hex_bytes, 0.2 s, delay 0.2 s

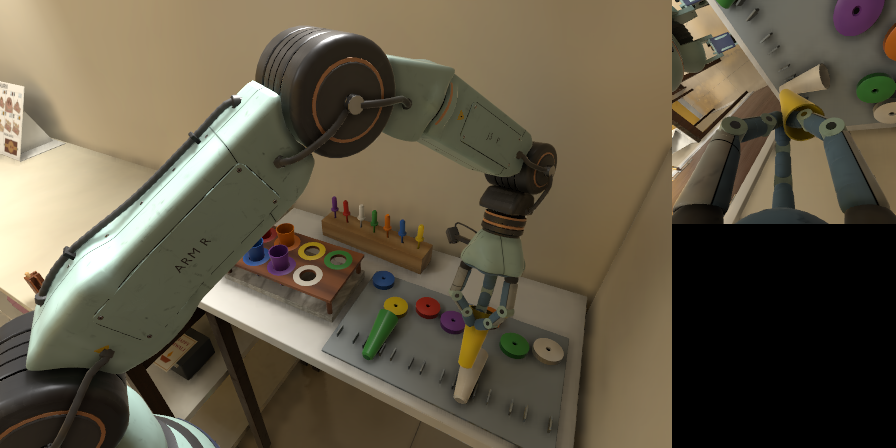R 199 504 402, -21 90 -37, 98 19 -8, 1, tips 0 -8 145, 7 5 145, -9 3 143. Base. Camera 644, -3 60 80, 100 5 0

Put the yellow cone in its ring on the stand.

9495F778579490287CFFF800800800800800800800800800800800800
